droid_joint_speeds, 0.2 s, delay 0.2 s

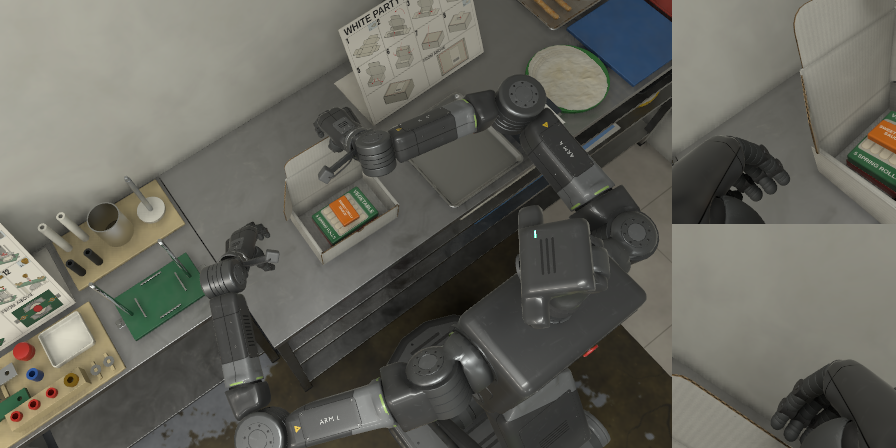R joints 101 6 -89 85 43 -85 83, 578 69 1131, 34 -1 -94, 94 -3 34, 19, tips 15 29 124, 21 64 125, 4 62 125, -12 63 121, -28 64 109. L joints 51 68 -43 97 95 -61 3, 488 314 1003, -10 -33 -94, -93 38 -4, 64, tips 15 -7 124, 21 -86 125, 4 -86 126, -12 -86 121, -28 -89 109. Torso joints 325. Base. Camera -43 423 2261, 36 -20 -91, -58 -81 -5

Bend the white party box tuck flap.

[-0.01, 0.00, 0.00, 0.00, -0.01, 0.00, 0.00, 0.93, 0.000, 0.013, 0.000, 0.000, -0.012, 0.000, 0.000, -0.015, 0.000, 0.000, -0.015, 0.000, 0.005, -0.018, 0.000, 0.00, 0.00, 0.00, 0.00, 0.00, 0.00, 0.00, 0.33, 0.000, 0.000, 0.000, 0.000, 0.000, 0.000, 0.000, 0.000, 0.000, 0.000, 0.000, 0.000, 0.000, 0.000, 0.000, 0.000, 0.000, 0.000, 0.00]
